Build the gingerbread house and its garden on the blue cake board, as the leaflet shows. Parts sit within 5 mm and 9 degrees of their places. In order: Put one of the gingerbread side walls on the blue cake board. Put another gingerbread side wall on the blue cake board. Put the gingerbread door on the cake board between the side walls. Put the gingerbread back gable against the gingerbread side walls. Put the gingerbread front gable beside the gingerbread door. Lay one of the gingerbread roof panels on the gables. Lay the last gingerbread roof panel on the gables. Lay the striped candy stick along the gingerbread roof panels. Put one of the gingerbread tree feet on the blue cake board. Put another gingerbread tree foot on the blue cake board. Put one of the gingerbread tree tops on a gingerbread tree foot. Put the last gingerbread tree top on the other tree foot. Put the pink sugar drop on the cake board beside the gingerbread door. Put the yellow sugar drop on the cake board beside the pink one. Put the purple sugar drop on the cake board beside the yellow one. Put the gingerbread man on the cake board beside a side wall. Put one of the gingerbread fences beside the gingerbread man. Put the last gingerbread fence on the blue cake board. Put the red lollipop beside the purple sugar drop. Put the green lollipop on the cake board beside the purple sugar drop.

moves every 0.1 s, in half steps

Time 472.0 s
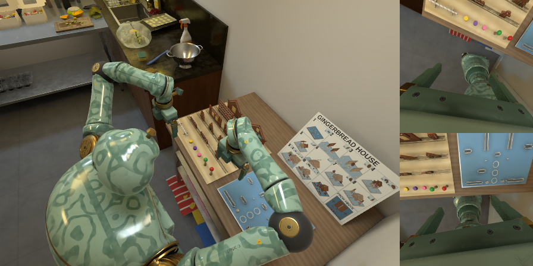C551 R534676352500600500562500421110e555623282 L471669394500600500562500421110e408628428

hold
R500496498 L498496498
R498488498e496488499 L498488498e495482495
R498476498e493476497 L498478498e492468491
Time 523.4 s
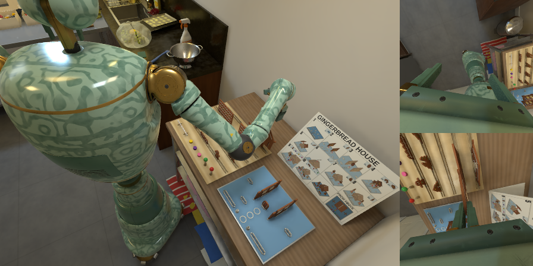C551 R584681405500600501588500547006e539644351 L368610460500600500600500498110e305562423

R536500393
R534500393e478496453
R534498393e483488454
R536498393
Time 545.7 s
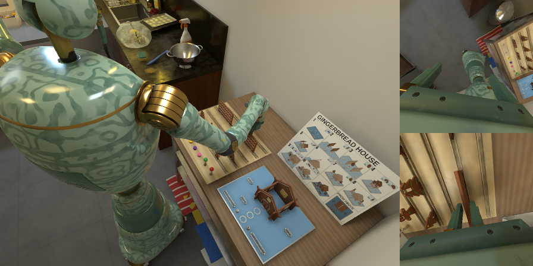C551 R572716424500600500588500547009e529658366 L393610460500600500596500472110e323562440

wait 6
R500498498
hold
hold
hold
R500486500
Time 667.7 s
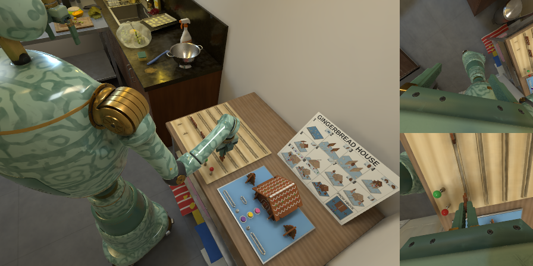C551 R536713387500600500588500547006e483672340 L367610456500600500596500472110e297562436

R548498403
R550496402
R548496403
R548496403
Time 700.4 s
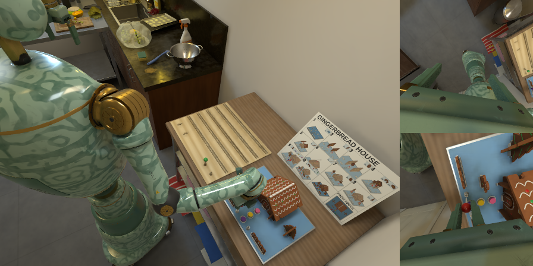C551 R550714328500600499588500547021e479666313 L367610456500600500596500472110e297562436

R500512500
R500524502
R500526502
R500520500
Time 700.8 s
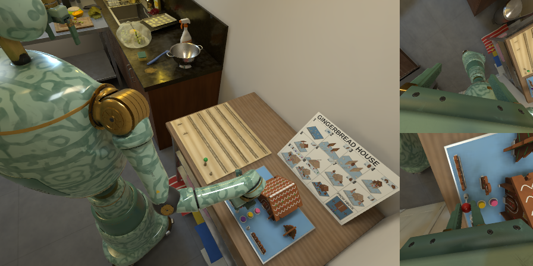C551 R550719328500600499588500547021e479666314 L367610456500600500596500472110e297562436

R500518498
R500516500
R498516500
R500514500
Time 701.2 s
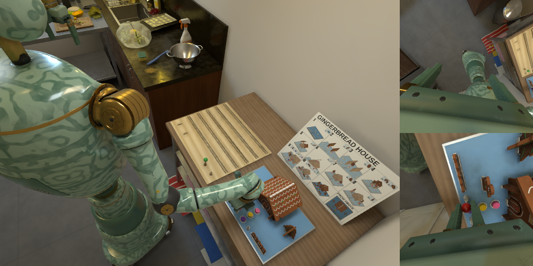C551 R550722328500600499588500547021e479666314 L367610456500600500596500472110e297562436

R500512500
R500506500
hold
hold
R500500500
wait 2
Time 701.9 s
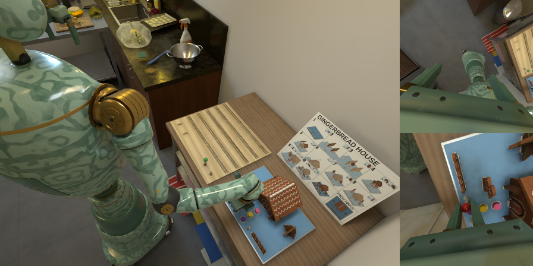C551 R550724328500600499588500547021e479666314 L367610456500600500596500472110e297562436

R500500500500500500513
hold
hold
hold
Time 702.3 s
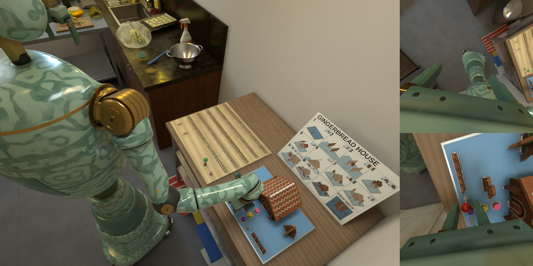C551 R550724328500600499588500547034e479666314 L367610456500600500596500472110e297562436

R500488500
R500466498
R493446507e498500498
R483434526e495504505
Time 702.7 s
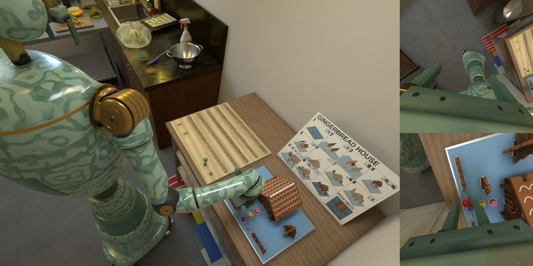C551 R549716329501600499588500547034e479666314 L367610456500600500596500472110e297562436

R469444551e488510513
R454472576e480516522
R443494595e474522532
R440502600e473522538
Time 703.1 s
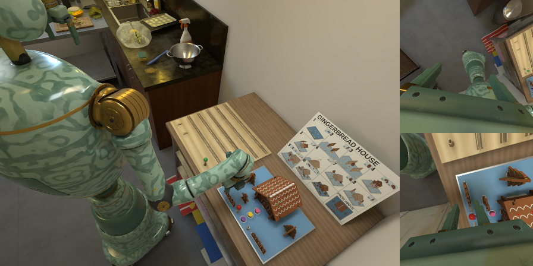C551 R539710346501600499588500547034e474669318 L367610456500600500596500472110e297562436

R440502600e474522542
R440502598e476520545
R440502598e475520550
R440500600e476518554
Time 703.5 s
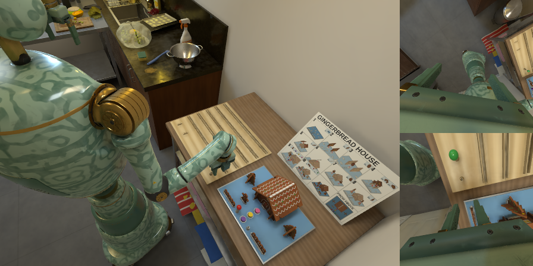C551 R527711367501600499588500547034e469674327 L367610456500600500596500472110e297562436

R440500600e477516558
R442500597e475514558
R453508579502500500500e480508545
R468518553
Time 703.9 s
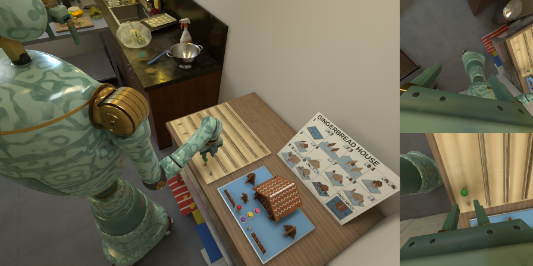C551 R517712385501600499588499547034e465676339 L367610456500600500596500472110e297562436

R483522528
R494514509
R498506500
hold
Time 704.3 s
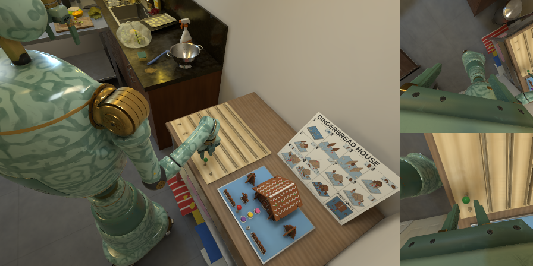C551 R515715388501600500588499547034e464676339 L367610456500600500596500472110e297562436

hold
hold
hold
R500514498500500502500
R500530498498500502497
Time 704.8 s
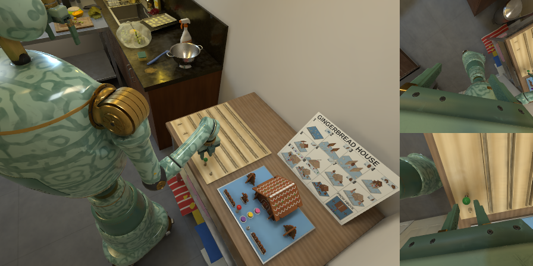C551 R515717388500600500588500547034e465676339 L367610456500600500596500472110e297562436

R500538498
R500536498
R500530498
R500520500
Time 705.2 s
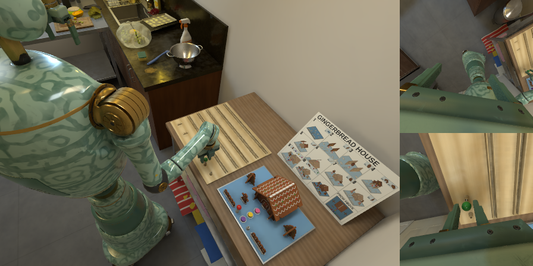C551 R515724387500600499588501547031e466676336 L367610456500600500596500472110e297562436

R500510500
hold
hold
R500500500500500500497
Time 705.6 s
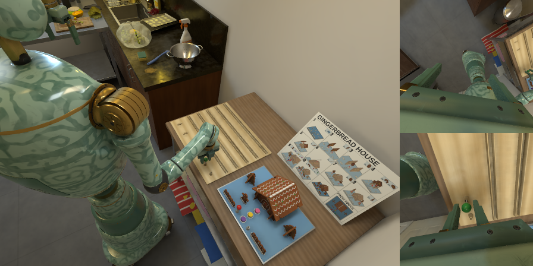C551 R515725387500600499588501547031e466676335 L367610456500600500596500472110e297562436

hold
R500498500500500500497
hold
R500500500500500500497
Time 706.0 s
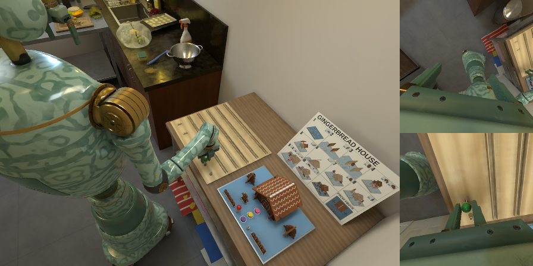C551 R515725388500600499588501547022e466676335 L367610456500600500596500472110e297562436

hold
R500500498500500500497
hold
hold
hold
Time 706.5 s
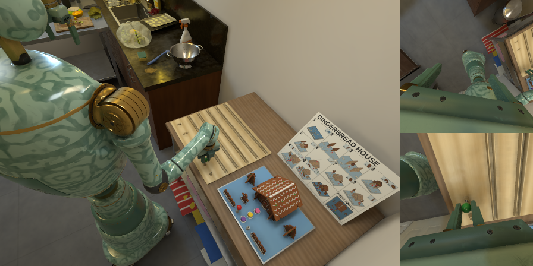C551 R515725387500600499588501547021e466676335 L367610456500600500596500472110e297562436

R500484500
R500466500
R503442495
R509428486
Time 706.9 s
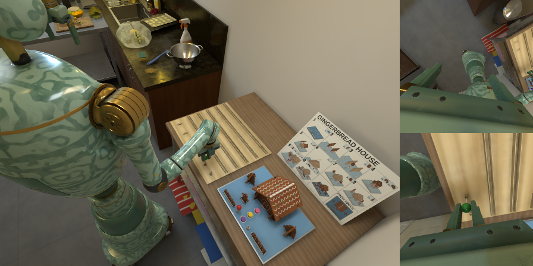C551 R515718387500600499588500547021e465676337 L367610456500600500596500472110e297562436

R525434460
R540450433e515496481
R550468413e543482430
R556482403e560466394
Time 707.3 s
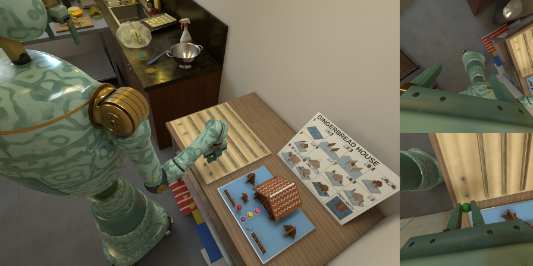C551 R522707375500600499588500547021e469675332 L367610456500600500596500472110e297562436

R558488401e560452384
R557490405e544452404
R557488405e524464436
R557488405e511476461
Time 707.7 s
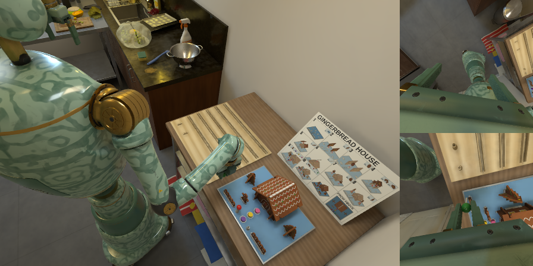C551 R534704354500600499588501547021e478666312 L367610456500600500596500472110e297562436

R557488405e509482472
R556488403e512482477
R556488403e515482481
R557490405e519482484
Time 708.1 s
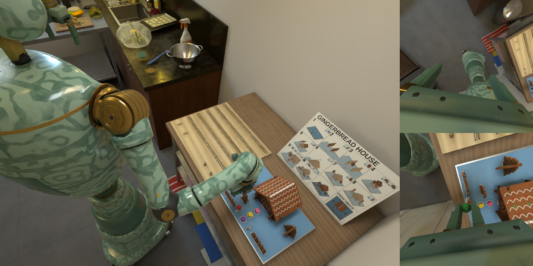C551 R546702333500600500588501547021e481661307 L367610456500600500596500472110e297562436

R557496405e524482487
R553504410e525484493
R544526424
R531550443
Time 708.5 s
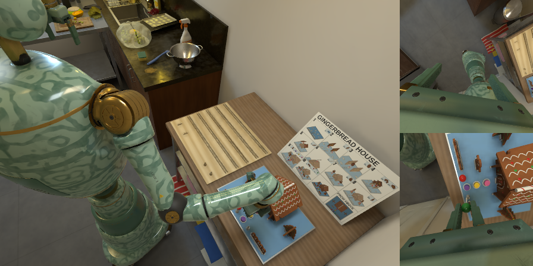C551 R557703315499600500588501547021e486658305 L367610456500600500596500472110e297562436

R518558468
R507552486
R501534496
R498516500
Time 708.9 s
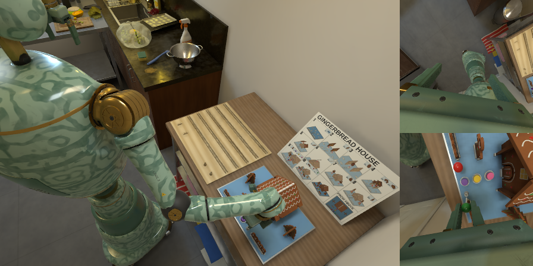C551 R559714310499600499588501547021e487659307 L367610456500600500596500472110e297562436

R498504502500500498500
R500502500
hold
hold
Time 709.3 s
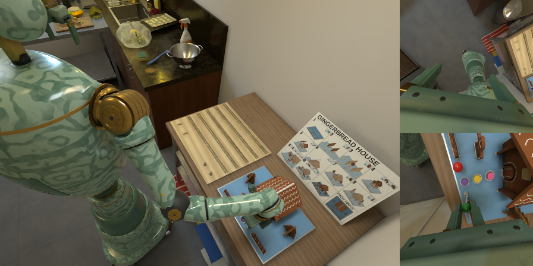C551 R559714310500600499588500547021e487659307 L367610456500600500596500472110e297562436

hold
R500510500
R498522500
R498526500
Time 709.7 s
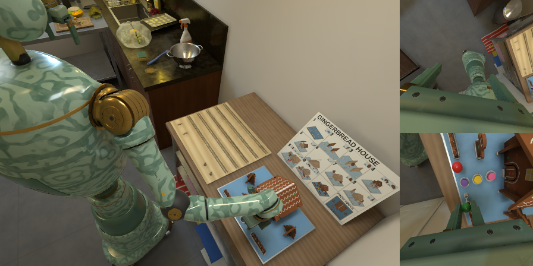C551 R559717310500600499588500547021e487659308 L367610456500600500596500472110e297562436

R500522498
R500518498
R500516500
R500516500
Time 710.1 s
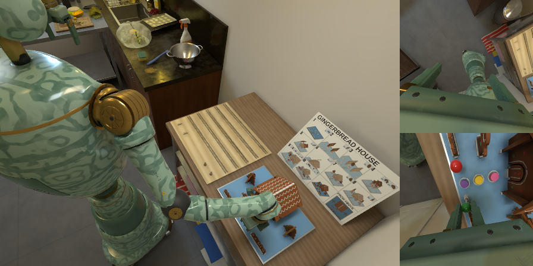C551 R559722310500600499588500547021e487660309 L367610456500600500596500472110e297562436

R500514500
R500510500
R500506500
hold
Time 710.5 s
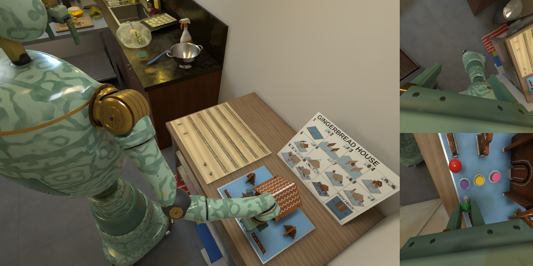C551 R559724310500600499588500547021e487660309 L367610456500600500596500472110e297562436

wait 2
R500500500502500500513
hold
R500500500500500500500
hold
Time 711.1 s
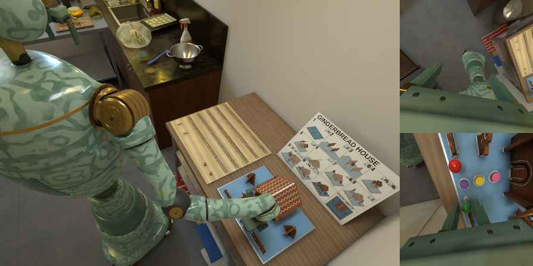C551 R559724310500600500588500547034e487660309 L367610456500600500596500472110e297562436

R500488500
R500470500e498500498
R500446498e497498495
R500422500
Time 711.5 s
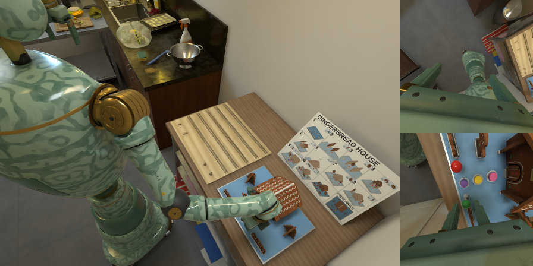C551 R559718310501600500588500547034e487660308 L367610456500600500596500472110e297562436

R500406498
R500398498
R500406500
R500426500e515476481
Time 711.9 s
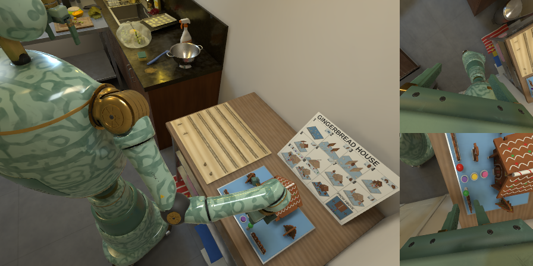C551 R559697310501600499588499547034e488655303 L367610456500600500596500472110e297562436

R500454500
R500480500
hold
hold
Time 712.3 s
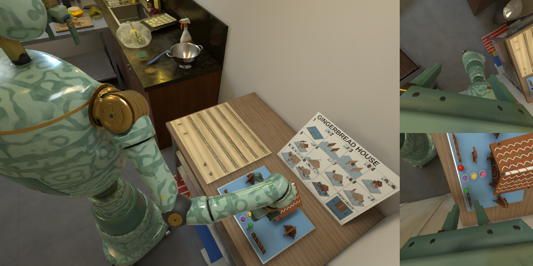C551 R559691310501600500588500547034e489653302 L367610456500600500596500472110e297562436

hold
hold
hold
hold
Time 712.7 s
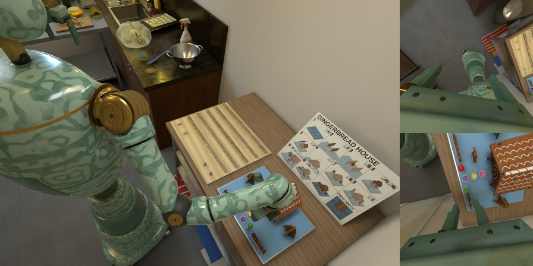C551 R559692310500600500588500547034e489653302 L367610456500600500596500472110e297562436

hold
hold
hold
hold
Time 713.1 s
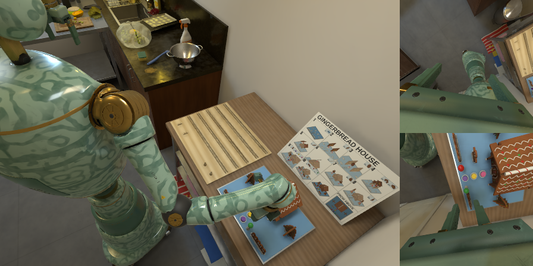C551 R559692310500600500588500547034e489653301 L367610456500600500596500472110e297562436

done
